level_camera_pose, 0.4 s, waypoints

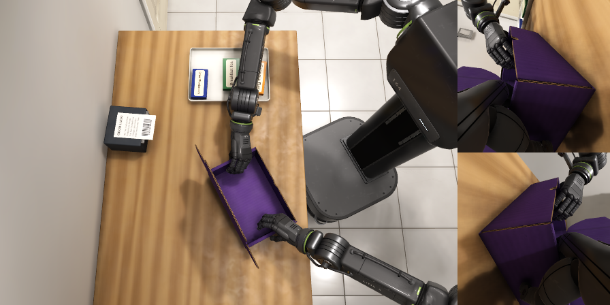R 9 1023 246, -47 82 -33, 42 -12 -90, 18, tips 15 29 102, 17 60 105, 3 60 105, -10 61 103, -23 63 92. L 112 1022 49, -55 81 -19, 49 13 -86, 30, tips 13 -17 105, 18 -60 105, 3 -60 105, -11 -61 102, -23 -62 92. Base. Camera 1056, 0 96 26, 100 0 0
R502756312453582467542488410018t500500500i500500500m500500500r500500500l500500500 L528756262445581481549513414030t500500500i500500500m500500500r500500500l500500500 B500500500

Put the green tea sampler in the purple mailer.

R504748312453581466542487410029t498489503 L529748263445581481549513414031
